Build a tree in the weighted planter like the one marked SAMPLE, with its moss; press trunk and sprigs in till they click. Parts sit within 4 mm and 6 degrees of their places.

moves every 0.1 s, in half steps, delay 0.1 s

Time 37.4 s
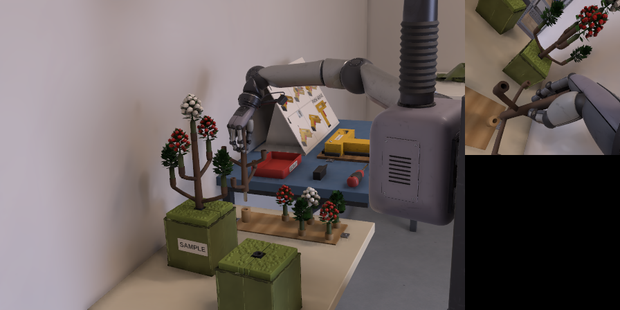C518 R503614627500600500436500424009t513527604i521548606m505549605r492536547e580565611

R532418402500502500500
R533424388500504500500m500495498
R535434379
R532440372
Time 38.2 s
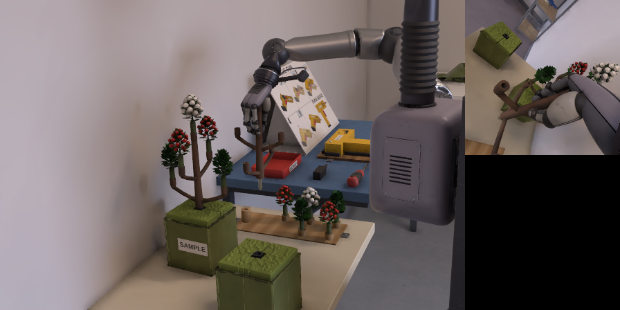C518 R513593587500600500433500426009t513527604i520549606m505549605r492536547e600549609

R512480359500502500500
R509484357500502500500
R504488357498502499500
R498490358498504499500
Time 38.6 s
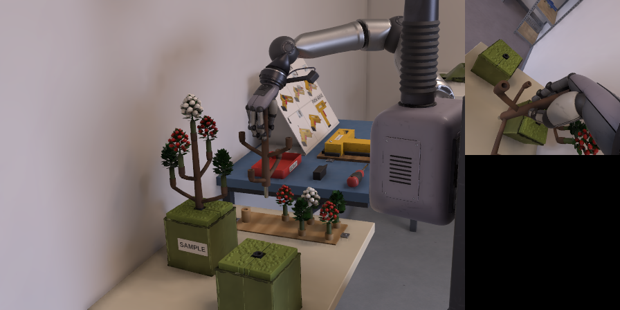C518 R515590566500600501432501426009t513527604i520549606m505549605r492536547e600543606

R492494359
R487494359
R480496359499502502500
R474498362e433452424
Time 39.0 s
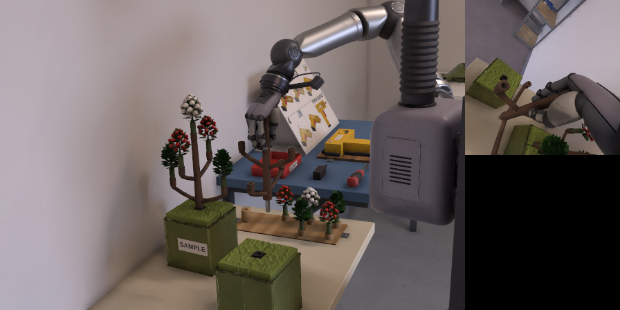C518 R514589543501600500431501428009t513527604i520549606m505549605r492536547e593533597

R471502370500502500500e431460420
R469506381500502500500e435468421
R473512402e445478428
R477516423499502502500e455486441
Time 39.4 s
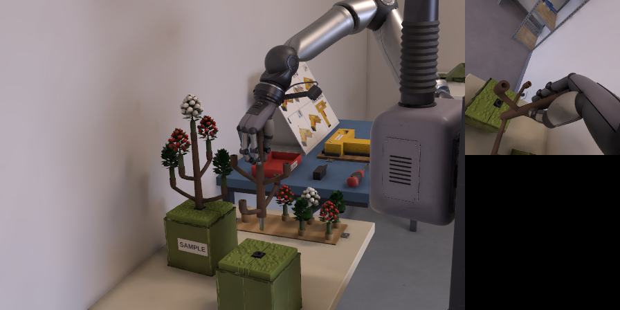C518 R509590519501600501430501429009t513527604i520549606m505549605r492536547e580524580

R485524452
R491528473
R496524489t501514496i498490496
hold
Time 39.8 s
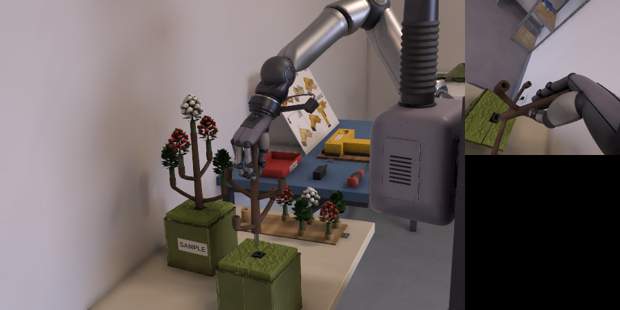C518 R507594512501600500430501429009t513527604i520549606m505549605r492536547e575524575

hold
hold
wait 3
R500500500
hold
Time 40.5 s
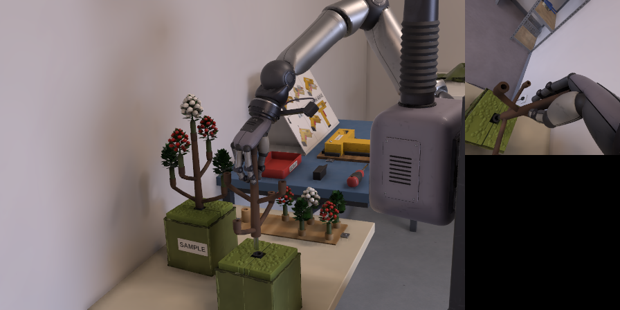C518 R507595512501600500430501429009t512527604i520548606m505549605r492536547e575524574

hold
R500502500498504499500
R500504500498506496500
R500508500
R500512500
R500518500
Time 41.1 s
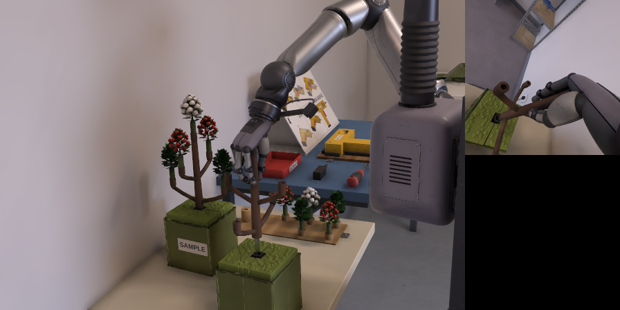C518 R507596513502600499428501431009t512527604i520548606m505549605r492536547e574524574

R500520500
hold
R501508498
R501502498
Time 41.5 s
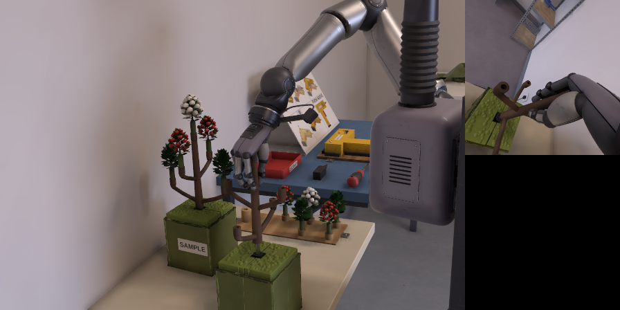C518 R507599513502600499428501431009t512527604i520548606m505549605r492536547e573524573

hold
hold
R500508497
R500520497t503514495i498490496
R501530498
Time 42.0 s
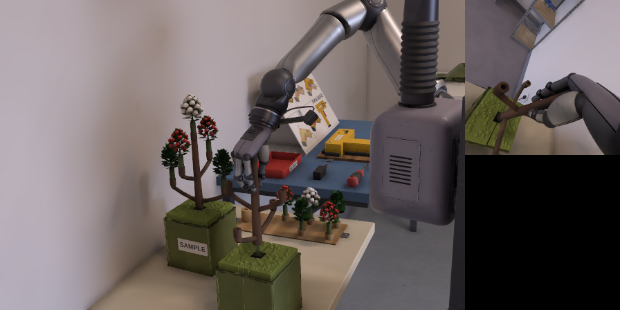C518 R507601513502600499428501431009t512527604i520548606m505549605r492536547e573524573

R500532500t502511497i499492498m500497499
R500522500t500504499i500497499m500499499
Rt499499500i500501500m500501500
Rt500498500i499502500m500502500
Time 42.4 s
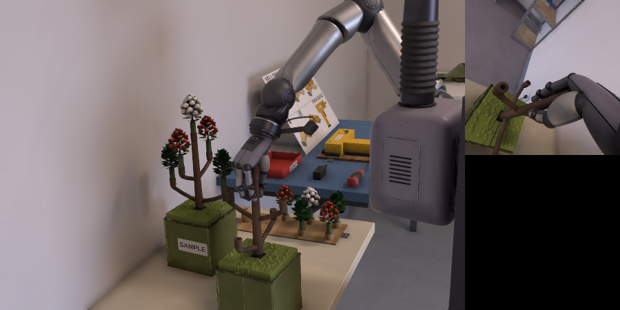C518 R507605513502600499428501431011t512526605i521549606m505549605r492536547e571525572

Rt500498500i499503500m500502500
Rm500502500
hold
Rt500501500i500503500r500499501
Rm500501500r500499504
Rt501501500i500501499r500499505
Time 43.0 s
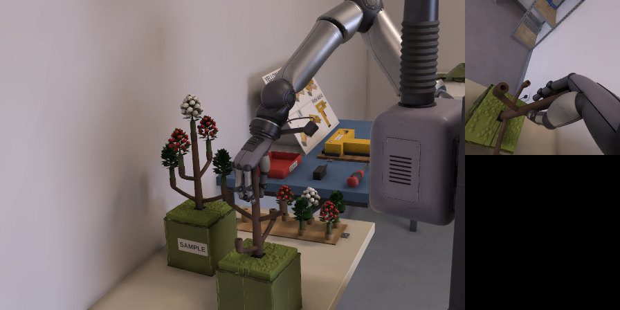C518 R507605513502600499428501431015t512524605i520553606m505552605r492535548e571525572

Rr500499505
Rr500499504
R500502500
R500510500t500501500
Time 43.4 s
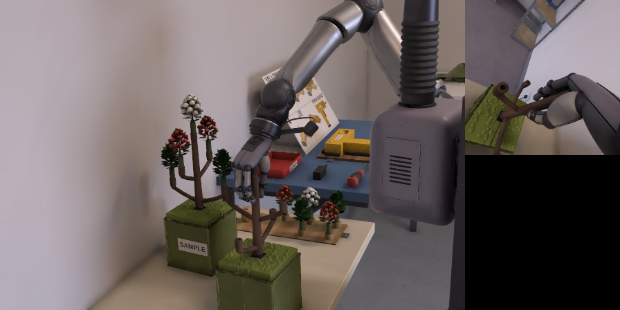C518 R507605513502600499428501431015t512525605i520553605m505553605r492534553e571525572

R500520500
R500528497
R500532500
R502540501
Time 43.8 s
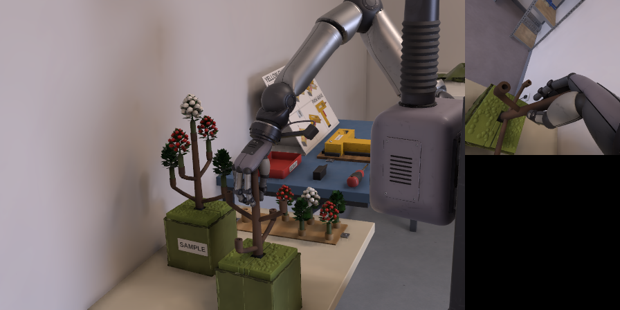C518 R507607512501600499428500431017t512523605i520553605m505553605r492534554e570525571

R500544503i500497500m501497500r500500502
R500542503m501496500
Ri500496500
Ri500496500m500496500
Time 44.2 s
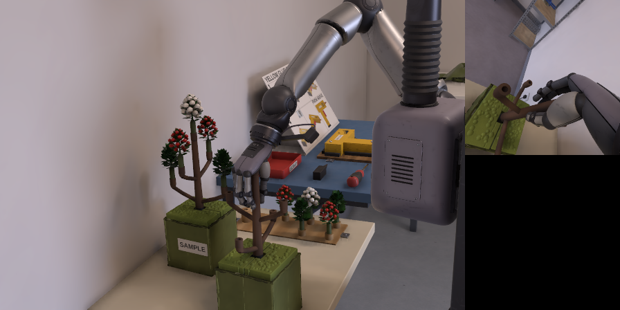C518 R507608512501600499427500431017t512521605i520550605m505550605r492534555e569525570

Ri500496500m500496500
Ri500496500m500496500
Ri500496500m500495500
Ri500496500m499500500
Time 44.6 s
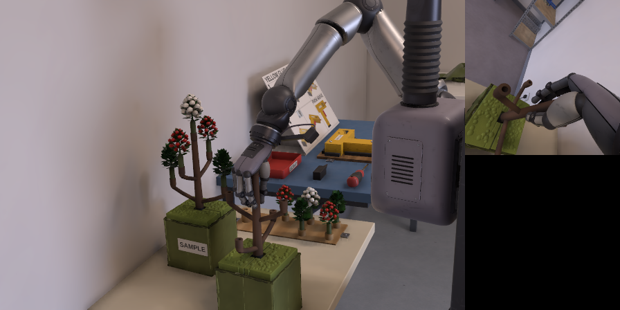C518 R507608512501600499427500431013t512521605i520546605m506546605r492534556e569525570

Rt501507499i500499500m500499499
Rt501513497i499499499m499497498r500500499
Rt502518495i499497498m500494497r500500497
Rt502519495i499496498m499493497
hold
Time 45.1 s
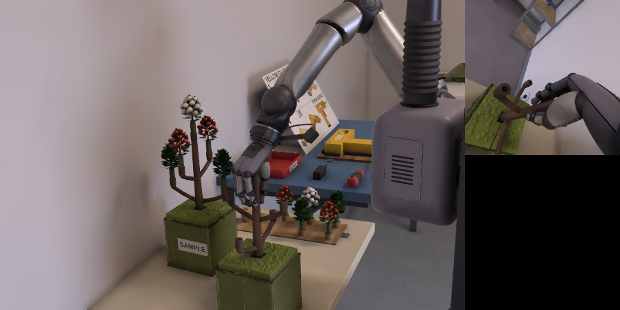C518 R507608512501600500427501431010t512522605i519544604m505546605r492534554e569525570

Rr500500498
Rr500500498
Rr500500498
Rr500500498
hold
R502536504r500500498
R502524504
R502512504
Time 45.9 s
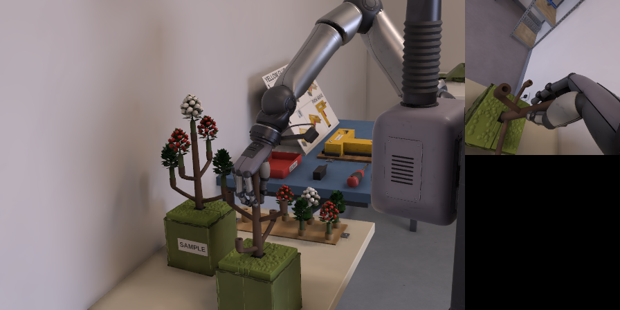C518 R507608512502600500427501431009t512522605i520543604m504545605r492534549e569525570

R502500504r500501498
R502492504
R502490504497500500500
hold
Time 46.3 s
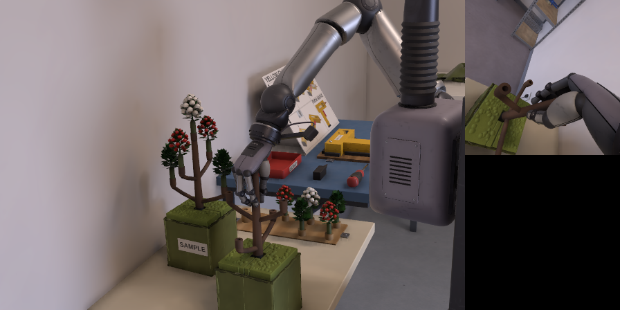C518 R507607512503600500428502431009t513524605i520545605m504547606r492535547e570525571

Ri498494498m500491495r500501500
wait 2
R499496502t500508498i500497499m500495498
R500500500t500501500i501500500m500500501r500499500
Rt500499500i500502500m500502500
Rt500497500i500503500m500503500
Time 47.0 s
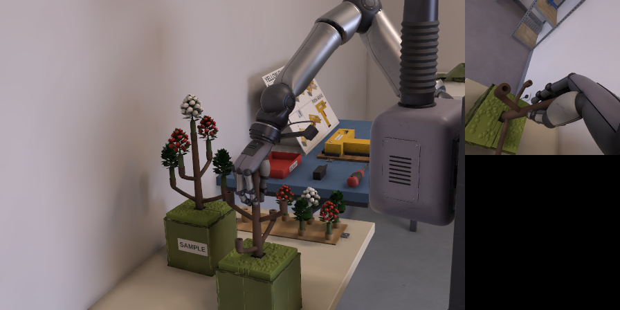C518 R507607512503600499428502431010t513524605i520545605m504548607r492536547e570525571

Rt500496500i500504500m500504499
Rt500496499i500508500m500507499r500500502
Rt500499499m500505499r500499505
Rt500503499m501503499
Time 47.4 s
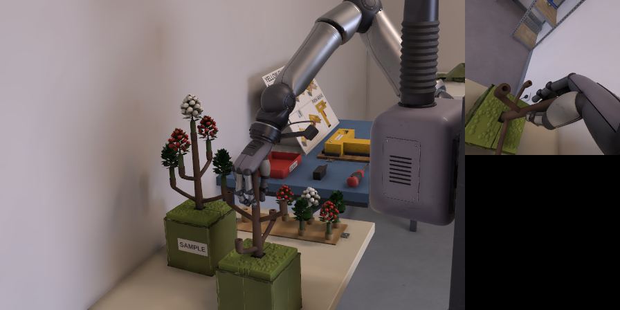C518 R507607512503600499428501431020t513520605i520551605m504554606r492535548e570525571

R502496501t500501500i500505500m501504499r500499505
R502474501t500498500i500507500m501505500r500500504
R502446501m500505500
R502422501t500497500
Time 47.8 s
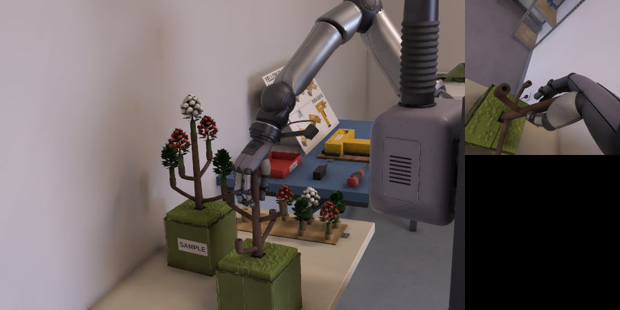C518 R507606512503600499428502431024t513521604i520557605m505558605r492533554e571525571

R500412500t500497500i500503500m500503500
R498412499t500489500i500510500m500510500
R500416500500498500500t500486500i500514500m500514500
R507432513502494501500
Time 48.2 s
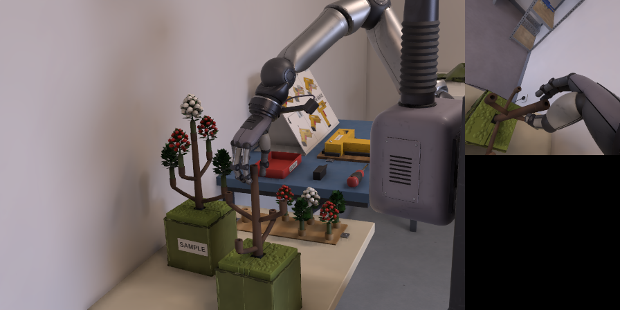C518 R507590512502600499428501431039t513514605i520566605m505566606r492534555e577523574

R518450532502488501500i500506500
R531472563503478502500
R544488589503470505500
R554504609505466507500
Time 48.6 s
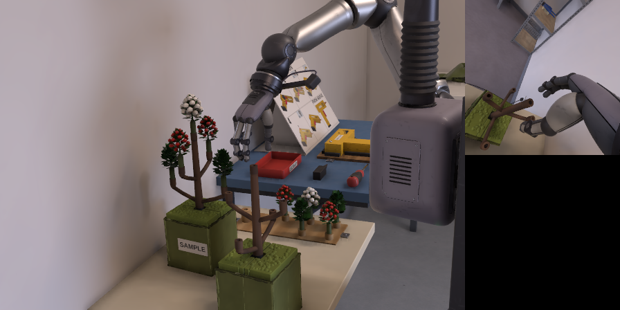C518 R510582517501600500432501427057t513505604i520575605m505575605r492534555e581524580

R559516619505462507500e563572607
R562528621505462507500
R561538620505460507500
R556550616505460507500
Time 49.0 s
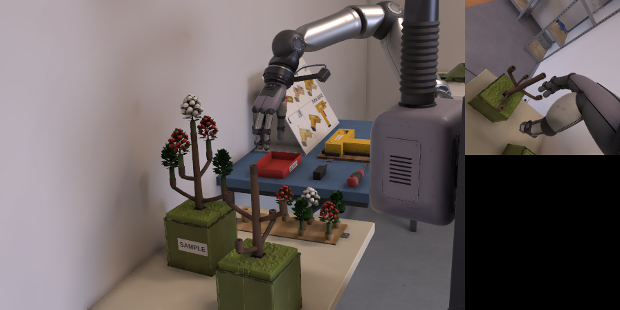C518 R520585539496600502451500413058t513504604i520575606m505575605r492534555e594539602

R552562611505460507500
R548574607503462505500
R543584603502462507500
R538588600502462507500
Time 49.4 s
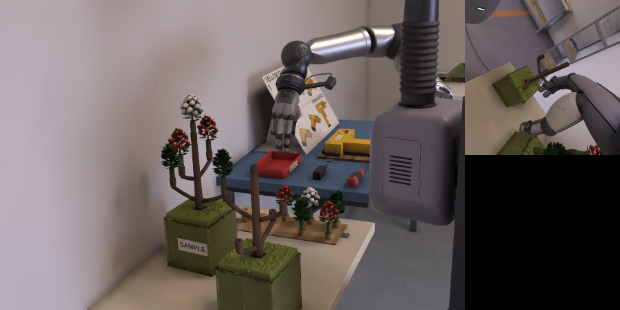C518 R528594557492600503470500405058t513504604i520575606m505575605r492534555e603549609

R532592597504460508500
R530594598504460508500
R526594600502460507500
R523592603501462508500
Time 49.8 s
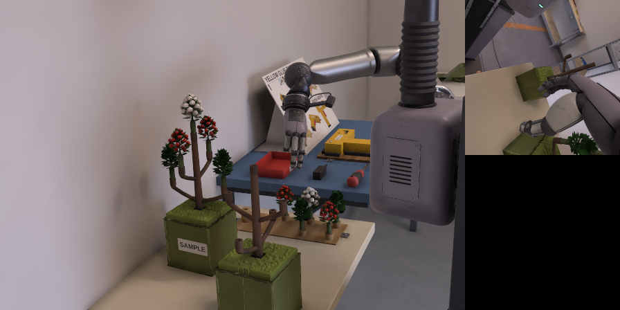C518 R534609574486599501493500400058t513504604i520575606m505575605r492534555e610561614

R520592603501462508500
R519592602501462508500
R517594598499462507500e483544509
R513594580499464507500
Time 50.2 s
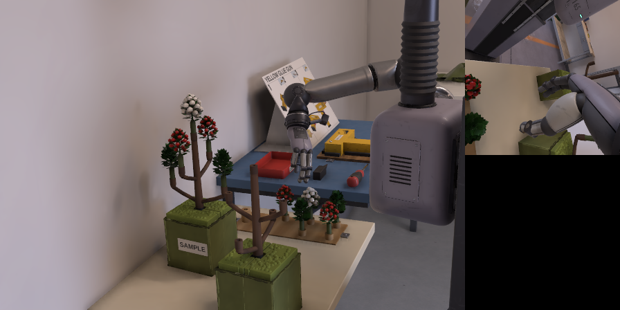C518 R538627594481598496518500402058t513504604i520575606m505575605r492534555e610571616

R508592557498470506500
R504584531501480506500
R503576512
R502568501
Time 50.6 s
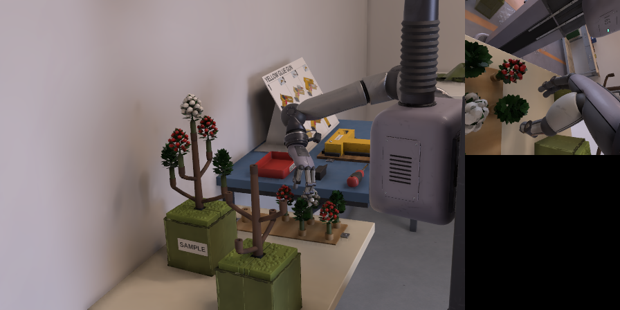C518 R539643603479597491534499406058t513504604i520575606m505575605r492534555e605576617

R501558498
R500538497
hold
hold
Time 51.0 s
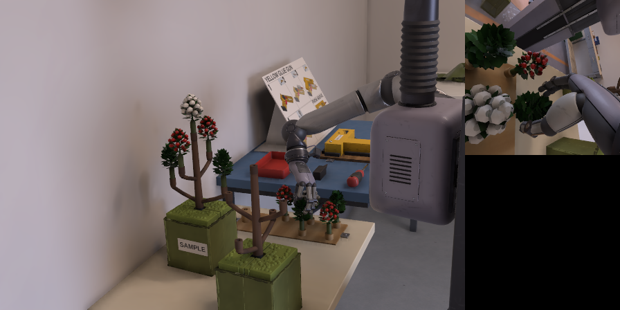C518 R539652604479597492535500406058t513504604i520575606m505575605r492534555e603579617

hold
Rt500505500i500497500m500496500
Rt500506500i500496500m500495500
Ri500496500m500495500
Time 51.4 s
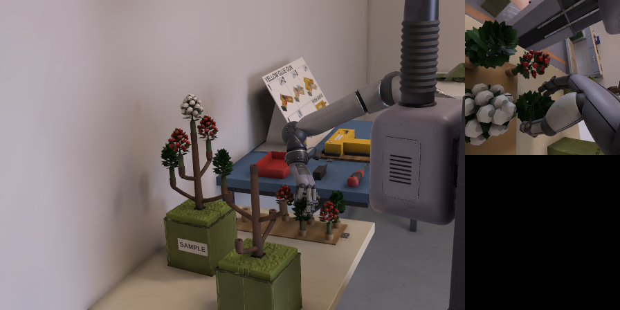C518 R539652604478597492534500406054t513506604i520573606m505573605r492534555e603579617

Rt500505500i500496500m500495500
Rt500504500i500496500m500495500
Rt500504500i500495500m500495500
Rt500499500i500495500m500500499
Rt500503500i500499500m500498500
Rt501513498i499495499m500494498r500500499
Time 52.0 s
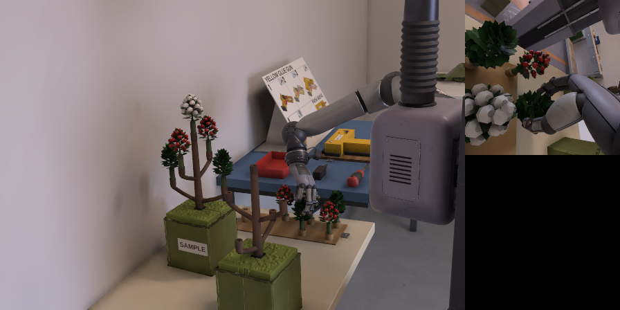C518 R539652604478597492534500406045t513510605i520567606m505568605r492534555e604579617

Rt501522496i499492499m500490498r500500498
Rt502524495i499490498m500489497
Rt501524495i499488498m500488497r500500498
Ri499487498m500487497r500500498
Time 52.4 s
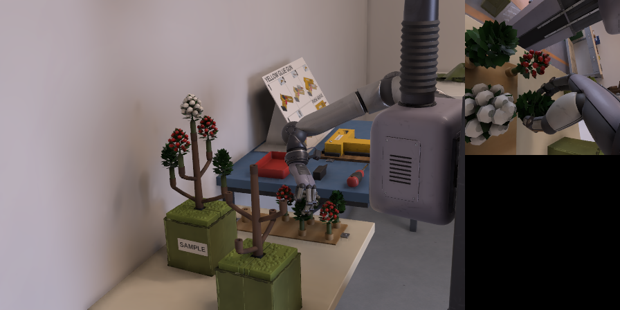C518 R539652604478597492534500406039t513514604i520566605m505566605r492534553e603579617

Rr500500498
Rr500500498
hold
R498494499t501514497i500494499m500493498r500500498
R498476499m499494499r500500498
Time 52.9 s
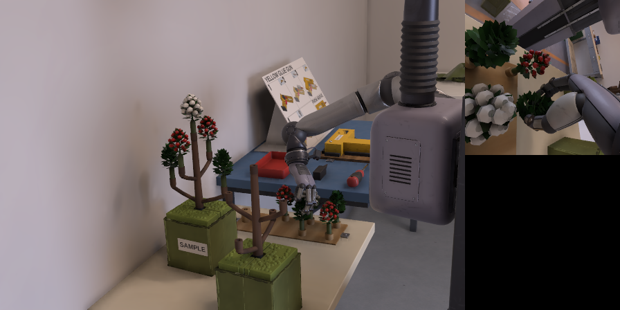C518 R539652604478597492534500406035t512516604i520564605m505563605r492534551e603579617

R500452497
R498422493r500501498
R496400489
R489384476500502500500
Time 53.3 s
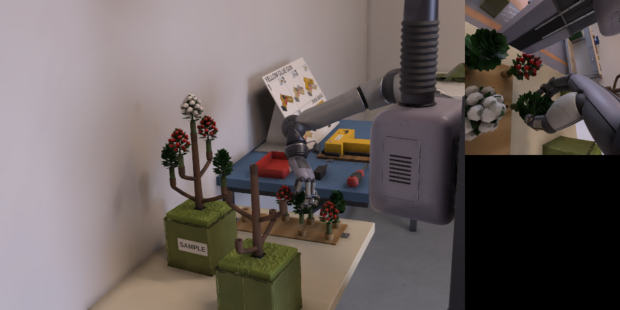C518 R539646603478597492534500406035t513516604i520564605m505564605r492534549e605576617

R481380459
R469388439500504497500m500493498r500501499e494466495
R458398421
R448414408500502500500
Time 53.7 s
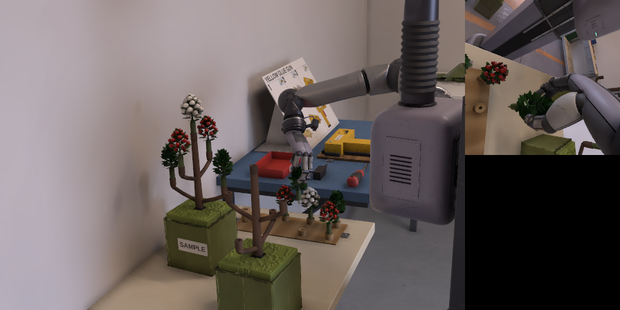C518 R536626598478597493533500406035t513516604i520564605m505564605r492535547e607570616

R442426400500502500500
R437436396
R433440395500504500500
R429438397
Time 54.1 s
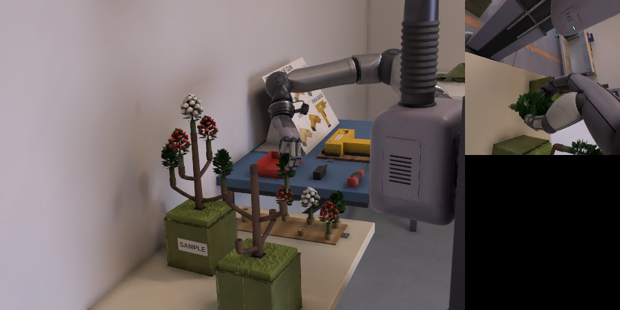C518 R527613582479598493532500405035t513516604i520564605m505564605r492536547e598563614

R427436399499504502500t501515497i499493499m500492498
R428434401t501513497i499494499m500493498
R429434403e418468458
R430434401499502502500
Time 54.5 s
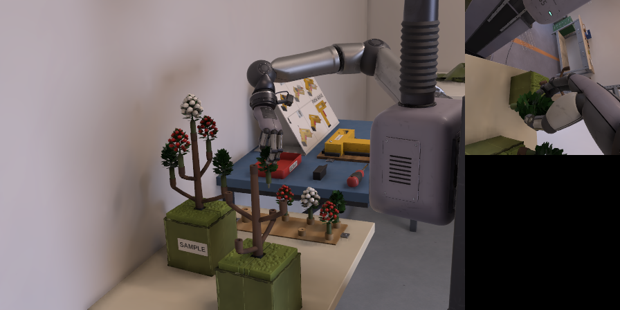C518 R513601563479598494530500405035t513516604i520564605m505564605r492536547e581554607

R433434398
R435434395t501516497i500493499m500492498
R441436391500502500500t502518496i500492499m500491498
R449440388t502520495i499490498m500490497
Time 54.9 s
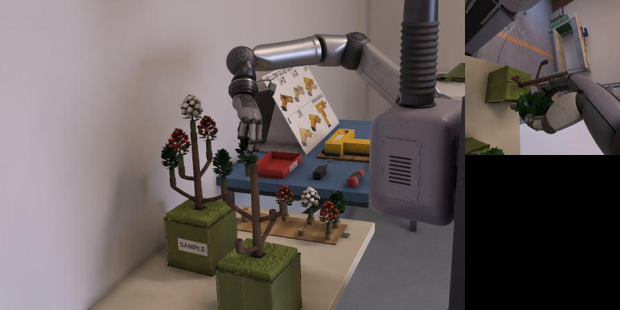C518 R503591548478597493529500404035t513516604i520564605m505564605r492536547e571550600

R458446382500504500500
R470454374t501522494i499488498m500488497
R483464371t501518496i499490499m500489498
R495482368499502502500t501515497i500492499m500491498
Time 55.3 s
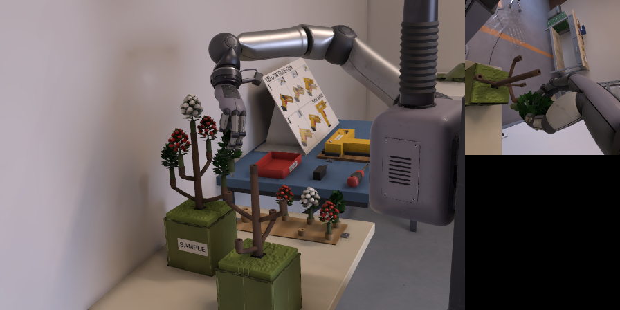C518 R495581526479598494528500404033t513517604i520563605m506563605r492536547e559543583

R507502373m499492498
R516524387
R518546407t501517497m499491498
R515568430t501517496
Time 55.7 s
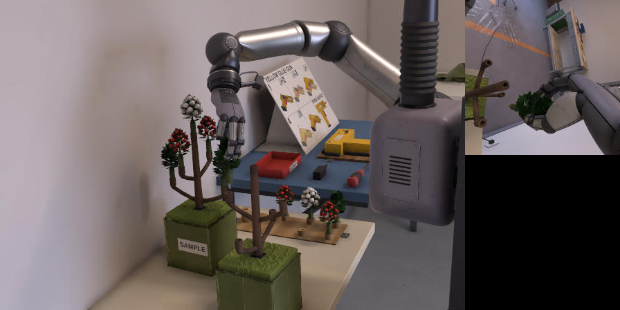C518 R496582505478597494527500404034t513516604i520562605m505563605r492536547e554540574

R513584449t501516497i499493499m500492498e476524491
R509582469499502502500
R507570485
R504544495
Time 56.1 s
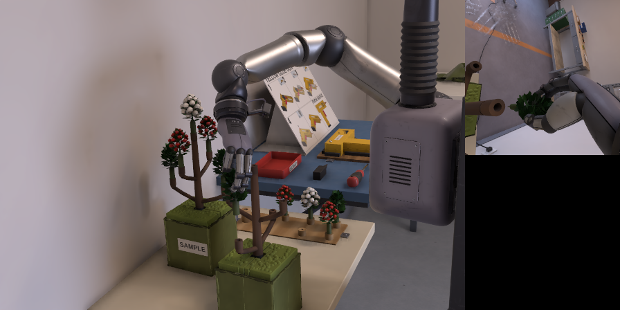C518 R498595496478597494526500403034t513516604i520563605m505563605r492536547e551544572

R501520498500500500500
R500506500
hold
hold
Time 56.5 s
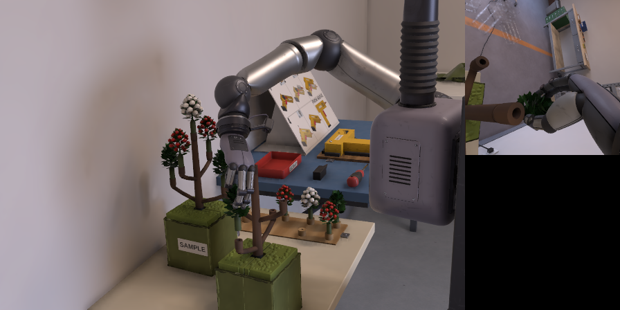C518 R498599496478597494526500403034t513516604i520563605m505563605r492536547e550545573

R500498500500494500500
R500498500500490500500
R500498500500486500500
R501500498500484500500
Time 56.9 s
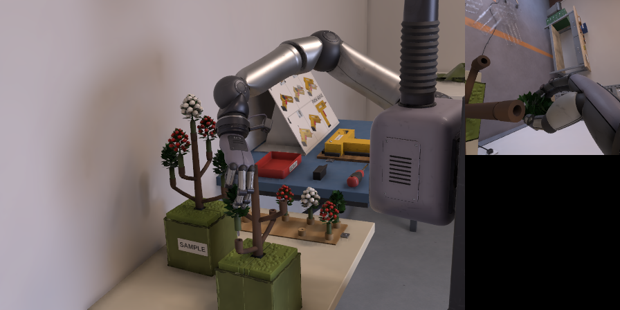C518 R498599496478597493529500404034t513516604i520563605m505563605r492536547e549546573

R501500498500484500500
R501500498500484500500
R500500500500484500500
R500498500500486500500
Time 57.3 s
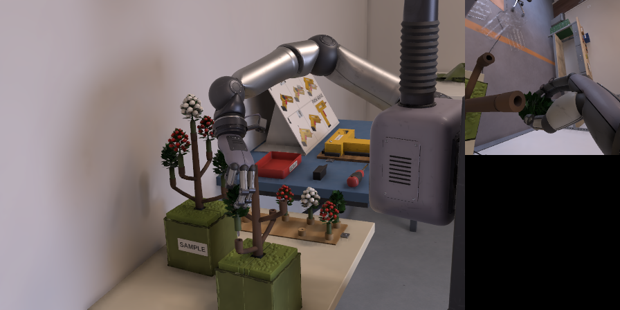C518 R498599496479597491538500408034t513516604i520563605m505563605r492536547e548548572

R500498500500486500500
R501498498500486500500
hold
R501500498
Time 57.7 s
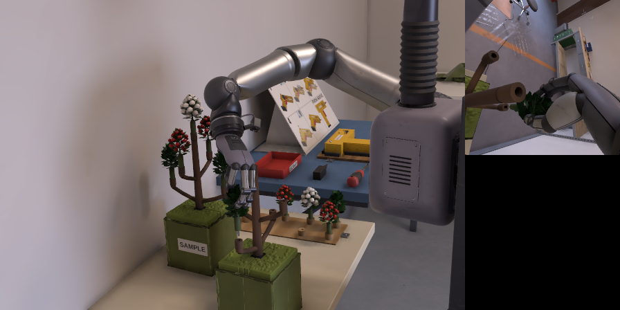C518 R498599496480597489545500411034t513516604i520563605m505563605r492536547e547550571

hold
hold
R500502500
R500506500
R500510500
